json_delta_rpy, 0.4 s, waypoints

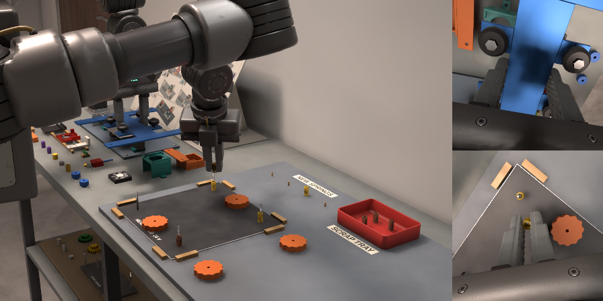R 502 59 947, 16 25 -96, 85 -53 1, 9. L 403 277 975, 0 0 -100, -99 -13 0, 44. Camera 15 -1104 1456, 38 85 -36, 91 -41 -1

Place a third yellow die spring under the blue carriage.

{"right": {"position": {"x": -158.4, "y": 5.2, "z": -1.4}, "rotation": {"roll": 0.0, "pitch": 0.4, "yaw": 7.7}, "grip": 0.05}, "left": {"position": {"x": 0.0, "y": -0.2, "z": 1.0}, "rotation": {"roll": 0.0, "pitch": -0.1, "yaw": 0.0}, "grip": 0.31}}
